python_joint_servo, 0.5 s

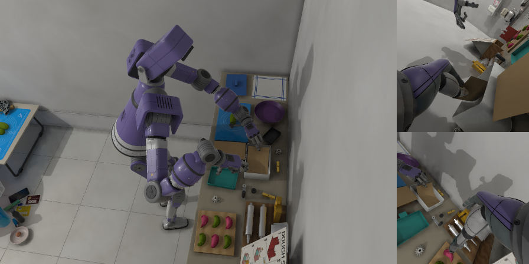R joints -8 54 58 133 72 -95 10, 309 -420 302, 0 0 -100, 100 0 0, 96, tips 15 -12 123, 23 106 124, 6 106 125, -10 40 70. L joints 72 6 -93 46 8 37 34, 520 -180 82, 30 -69 -66, 7 70 -71, 0, tips 14 -40 125, 17 -53 126, 6 -44 73, -10 -40 64. Torso joints 496. Base. Camera 74 -1239 1631, 8 62 -78, 98 -19 -5
right.servo_j([-0.134, 0.934, 1.009, 2.318, 1.256, -1.653, 0.177])
right.gripper.move(0.096)
right.move_thumb(0.015, -0.012, 0.123)
right.move_index(0.023, 0.106, 0.124)
right.move_middle(0.006, 0.106, 0.125)
right.move_ring(-0.010, 0.040, 0.070)
left.servo_j([1.253, 0.097, -1.626, 0.800, 0.148, 0.650, 0.596])
left.gripper.move(0.000)
left.move_thumb(0.014, -0.040, 0.125)
left.move_index(0.017, -0.053, 0.126)
left.move_middle(0.006, -0.044, 0.073)
left.move_ring(-0.010, -0.040, 0.064)
torso.move(0.496)
base.move(0.000, 0.000, 0.000)

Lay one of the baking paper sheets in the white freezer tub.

right.gripper.move(0.078)
right.move_thumb(0.015, 0.000, 0.124)
right.move_index(0.024, 0.090, 0.125)
right.move_middle(0.006, 0.093, 0.125)
right.move_ring(-0.010, 0.041, 0.066)
left.move_thumb(0.014, -0.035, 0.124)
left.move_index(0.015, -0.059, 0.125)
left.move_ring(-0.010, -0.040, 0.065)
